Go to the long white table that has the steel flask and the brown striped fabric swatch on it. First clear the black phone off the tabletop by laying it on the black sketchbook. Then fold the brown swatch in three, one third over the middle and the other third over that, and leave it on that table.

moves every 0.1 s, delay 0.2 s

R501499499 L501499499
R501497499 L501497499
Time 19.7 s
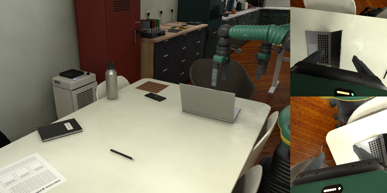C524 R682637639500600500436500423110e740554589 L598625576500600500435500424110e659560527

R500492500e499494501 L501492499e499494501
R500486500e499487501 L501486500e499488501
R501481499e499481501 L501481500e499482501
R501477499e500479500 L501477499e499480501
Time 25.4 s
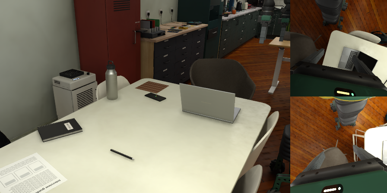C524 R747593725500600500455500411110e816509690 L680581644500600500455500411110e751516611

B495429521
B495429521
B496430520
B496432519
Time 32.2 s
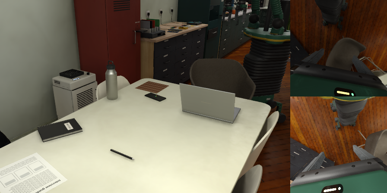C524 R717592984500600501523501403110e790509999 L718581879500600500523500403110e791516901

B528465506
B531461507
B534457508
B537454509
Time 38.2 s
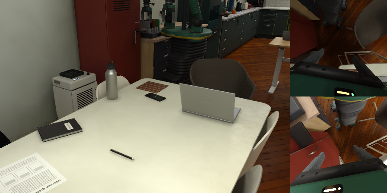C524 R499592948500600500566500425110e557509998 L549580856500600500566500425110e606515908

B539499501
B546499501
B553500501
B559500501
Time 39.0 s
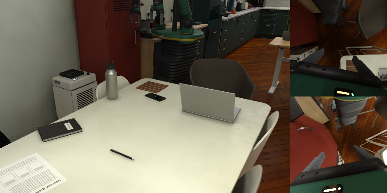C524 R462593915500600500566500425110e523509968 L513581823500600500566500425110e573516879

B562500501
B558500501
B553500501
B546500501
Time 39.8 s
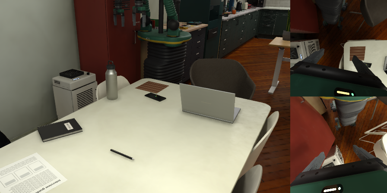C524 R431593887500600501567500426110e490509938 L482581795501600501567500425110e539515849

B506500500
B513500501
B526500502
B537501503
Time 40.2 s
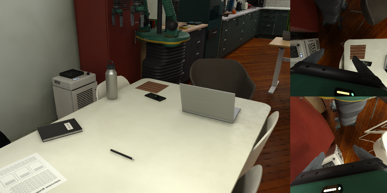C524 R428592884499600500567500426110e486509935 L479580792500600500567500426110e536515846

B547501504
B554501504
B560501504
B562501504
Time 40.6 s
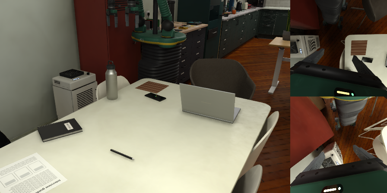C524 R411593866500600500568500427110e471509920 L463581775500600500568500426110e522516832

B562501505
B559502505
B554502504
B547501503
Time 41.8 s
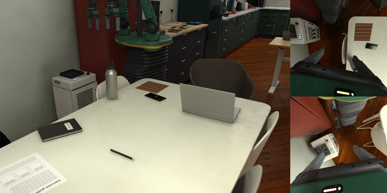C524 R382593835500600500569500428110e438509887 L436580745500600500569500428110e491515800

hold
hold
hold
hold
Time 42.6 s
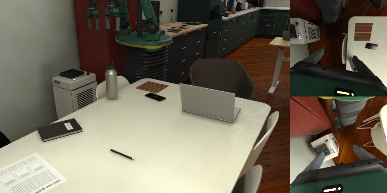C524 R382593834500600500570500428110e438509887 L437582743501600500571499429110e491515800

L529531476495484500500
L531534473495483500500
L530535473495483500500
L530535473495483500500
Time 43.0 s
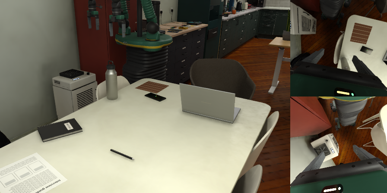C524 R382593834500600500569500428110e438509887 L448596733501600494585495447110e494515799

L531534474494483500500
L531534474494483500500
L531534474494483500500
L531535474495483500500
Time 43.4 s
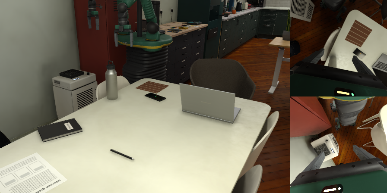C524 R382593834500600500569500428110e438509887 L461612721504599487595492471110e493517795

L531535474495483500500
L530534474494483500500
L531534474494483500500
L531534474494483500500
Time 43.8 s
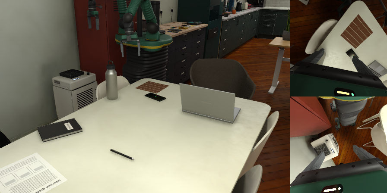C524 R382593834500600500569500428110e438509887 L476630708509598481600491500110e491521787

L530534473494483500500
L530534473494483500500
L530534474494483500500
L531534475494483500500
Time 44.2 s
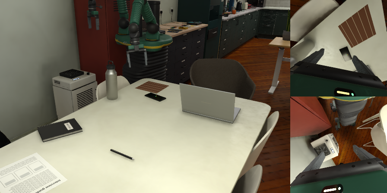C524 R382593834500600500569500428110e438509887 L488643698514596477597492523110e487530775

L529534475494483500500
L527533476494483500500
L525531478494484500496
L524531479495486500500
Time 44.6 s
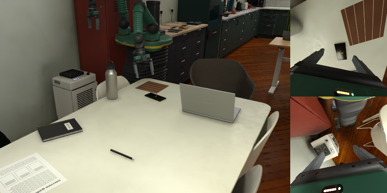C524 R382593834500600500569500428110e438509887 L500659687520595475588494548110e485543764

L523531480496488500496
L521532481496489501500
L519531482495489501500
L515526486496490500500
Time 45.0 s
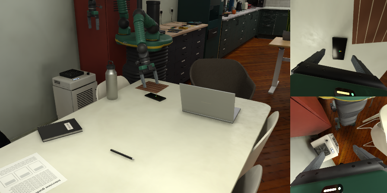C524 R382593834500600500569500428110e438509887 L512675678526593474575498566102e486558755

L510518491497493500500
L504508496
L501500499499499500497
hold
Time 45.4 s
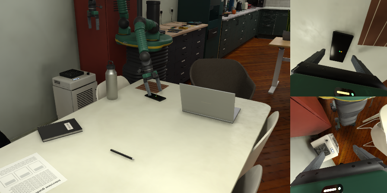C524 R382593834500600500569500428110e438509887 L516683674528592473569500572102e487568751

hold
hold
hold
hold
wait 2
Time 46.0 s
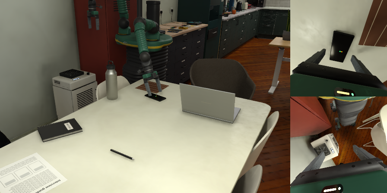C524 R382593834500600500569500428110e438509887 L516682674528592473569500573099e487568751

L500496502
hold
L500497502
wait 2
L499505502500500500493
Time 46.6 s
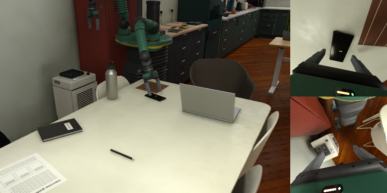C524 R382593834500600500569500428110e438509887 L516682674528592473569500573099e487568751

L499512502
L499513502
L500510501
L500507501
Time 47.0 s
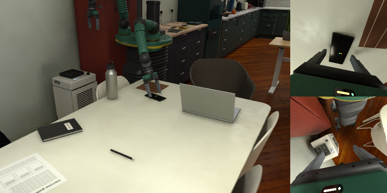C524 R382593834500600500569500428110e438509887 L516687674528592474569500573092e486571750

L500506502
L500503502
hold
hold
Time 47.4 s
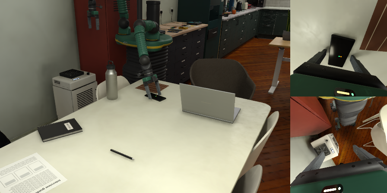C524 R382593834500600500569500428110e438509887 L516689674529592473569500573092e486573750

hold
hold
L500500501500500501488
L500498501500500501463
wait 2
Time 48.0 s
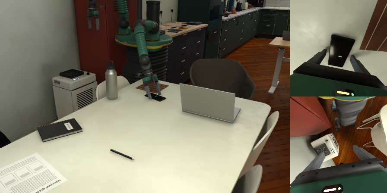C524 R382593834500600500570500428110e438509887 L516689675528592474569500573083e487573750

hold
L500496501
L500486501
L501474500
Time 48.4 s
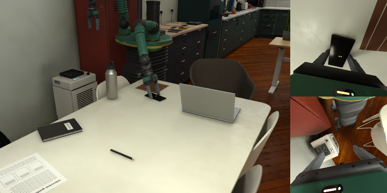C524 R382593834500600500569500428110e438509887 L515688674528592473569500573071e487573750

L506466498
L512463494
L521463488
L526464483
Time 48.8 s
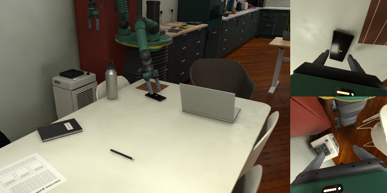C524 R382593834500600500569500428110e438509887 L519674672528592473569500572068e489564752

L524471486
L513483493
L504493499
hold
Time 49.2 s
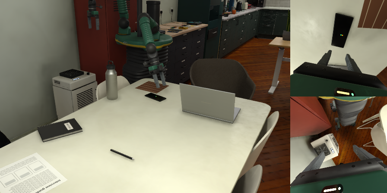C524 R382593834500600500569500428110e438509887 L527665667528592474569500573055e496560751

hold
L493507505500500500514
L487518510500500500536
L481526513
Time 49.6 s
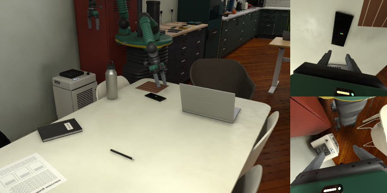C524 R382593834500600500569500428110e438509887 L526666667528592473569500573056e495561751

L479529514499500499523
L482530512
L487528509
L494521505
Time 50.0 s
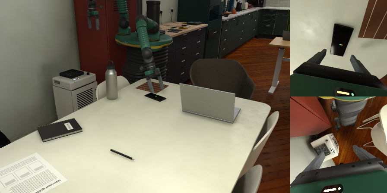C524 R382593834500600500570500428110e438509887 L517681673529592473569500573094e488567751

L499515502
L500511501
L500508501
L500504501
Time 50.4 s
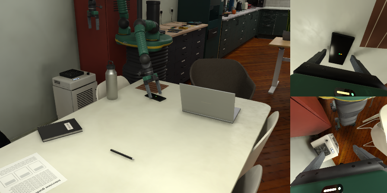C524 R382593834500600500570500428110e438509887 L516688673529592473569500573094e487573750

hold
L500499501500500500497
hold
hold
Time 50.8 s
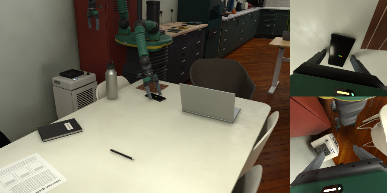C524 R382593834500600500569500428110e438509887 L516689673529592473569500573091e487574750

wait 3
L500498501500500500489
L500497501500500500464
hold
hold
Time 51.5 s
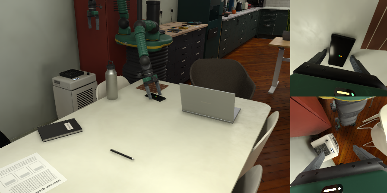C524 R382593834500600500569500428110e438509887 L516689673529592473569500573074e487574750

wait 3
L501496501
L501486502
L501474501
L505466497
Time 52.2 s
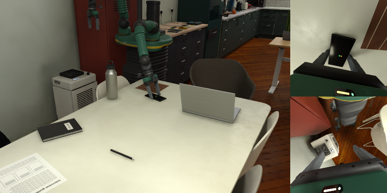C524 R382593834500600500569500428110e438509887 L516688673529592473569499573071e487572750

L512463493
L521461488
L526462484
L524470486
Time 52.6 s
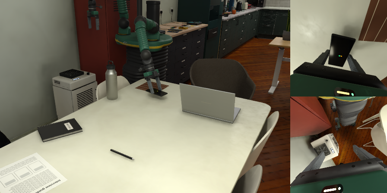C524 R382593834500600500569500428110e438509887 L520674671529592473569500573071e491563751

L517479491
L508488496
hold
hold
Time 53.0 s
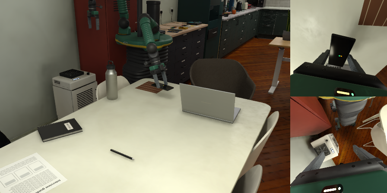C524 R382593834500600500569500428110e438509887 L529664665528592473569500572071e497561750

hold
B501500500
B509496503
L500497501 B522490509
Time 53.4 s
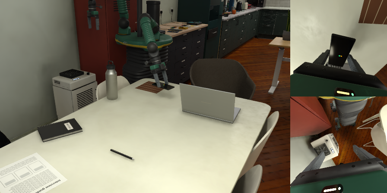C524 R382593834500600500569500428110e438509887 L529664665529592473569500573071e496561750

B535484514
B542481516
B543481517
B537484515
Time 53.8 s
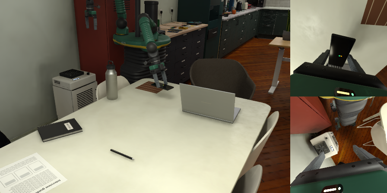C524 R369593824500600500572500431110e423509880 L522664661529592474566500575071e486561745

B525490509
B510497503
B505501501
B511501501
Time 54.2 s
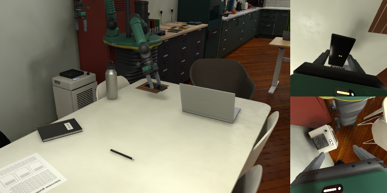C524 R357594816501600500574500433110e411509873 L515663658531592475564499577071e479561741

B520500501
B528499502
B536499502
B543499502
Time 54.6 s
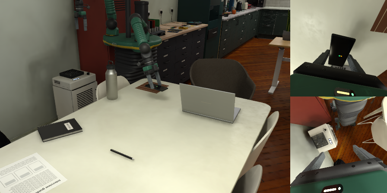C524 R356592812499600500574501433110e405509867 L514664653530592475563500577071e474562734

B549500503
B554500504
B559500504
B563500504
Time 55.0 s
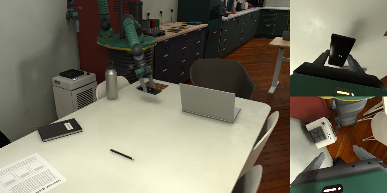C524 R342593796500600500575500434110e391509850 L502663639531592475563500578071e461561719

B566500504
B567500504
B568500504
B568500505
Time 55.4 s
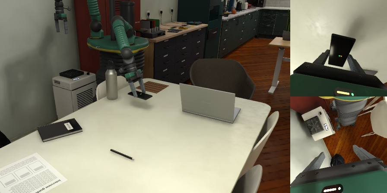C524 R323593772500600500576500435110e371509827 L485664618531592476562500579071e443561697

B567500505
B565499504
B562499504
B558500504
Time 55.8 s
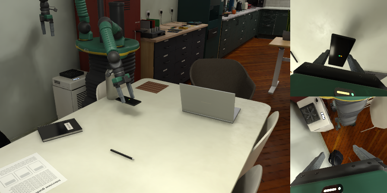C524 R304593748500600500577500436110e352509804 L468664596531592477561500579071e425561674

B553500503
B548500503
B542500503
B534500502
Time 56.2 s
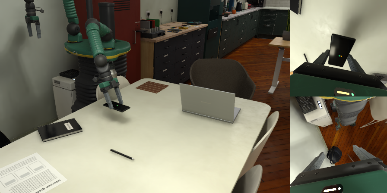C524 R287593725500600500578500437110e336509785 L453664575532592477560499580071e411561656

B527500501
B519500501
B511500501
hold
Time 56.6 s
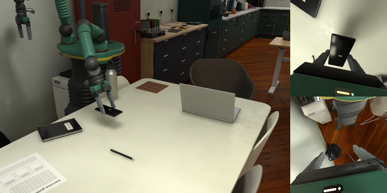C524 R279593714500600501578500437110e328509775 L446664565532592477559499581071e403561646

hold
hold
hold
hold
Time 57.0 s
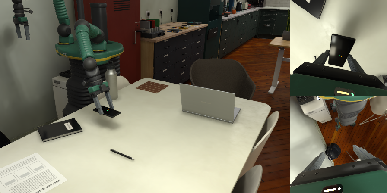C524 R279593714500600500578500437110e328509774 L446663565532592477559500581071e403561645

hold
hold
hold
L492497501500507500500
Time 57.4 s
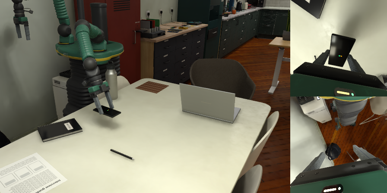C524 R279593714500600500578500437110e327509774 L445664565532592477559500581071e403561645

L483498499500513500500
L478498498500517500500
L477498499500518500500
L477498499500518500500
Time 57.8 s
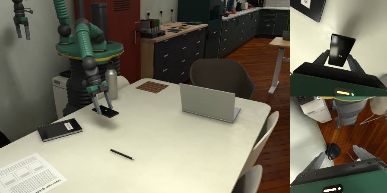C524 R279593714500600500578500437110e327509774 L441664564529592474569499572071e403558647

L477498499500518500500
L477498499500518500500
L477498499500518501500
L477498499500519501500
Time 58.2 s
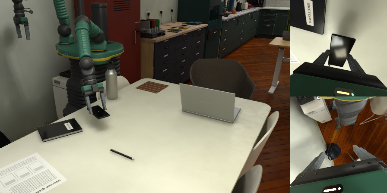C524 R279593714500600500578500437110e327509774 L431664563521592467586499551071e404554648

L477499499500519500500
L477498499499518500500
L477498500499518500500
L477498500500518500500
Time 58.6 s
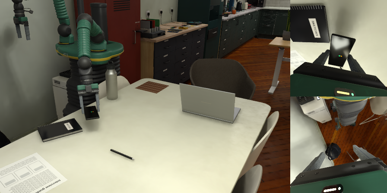C524 R279593714500600500578500437110e327509774 L420665562509592462598499521071e408552649

L477498499500518500500
L477499499500518501500
L478499500500518501500
L478499501500518500500
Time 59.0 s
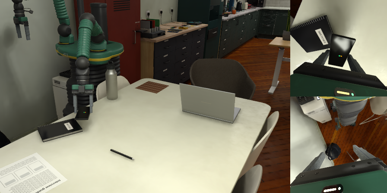C524 R279593714500600500578500437110e327509774 L410665561498592461600499494071e412553649

L478499501500519500500
L480500500500519500500
L481501500500518501500
L478502500499517501500
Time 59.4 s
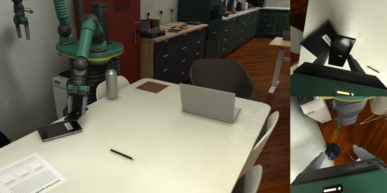C524 R279593714500600500578500437110e327509774 L401666560488592464594499466071e417556648

L475506501499516500500
L470513500500515500500
L467519499500514500500
L471519499499511500500
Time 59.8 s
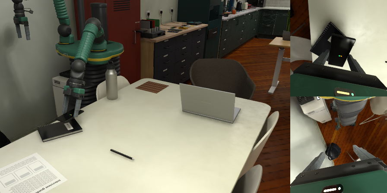C524 R279593714500600500578500437110e327509774 L392669560479592467585500447071e418562645

L480514499499508500500
L490505500
hold
hold
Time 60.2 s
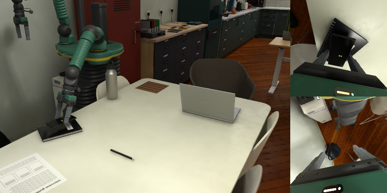C524 R279593714500600500578500437110e328509774 L381677559475592470576500435071e415571643

L501497502
L500499501
L499505497500501500500
L498511494
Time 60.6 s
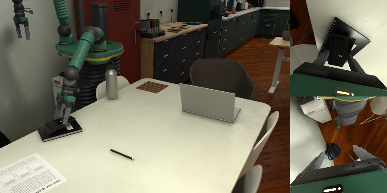C524 R279593714500600500578500437110e328509774 L381677559475592470576500435071e415571643

L498512495500500501500
L498509497
L499506500
L500505501
